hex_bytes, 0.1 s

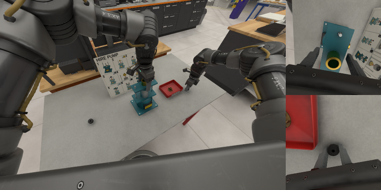R 366 590 519, 0 100 -1, 67 1 74, 30. L 7 395 378, -1 100 0, -50 0 87, 76. Base. Head -6 53. Camera 606, 0 79 61, 100 0 0

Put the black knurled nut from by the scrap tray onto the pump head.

80080177B8027FE7E3D457FF80277F800800800502800800800800800
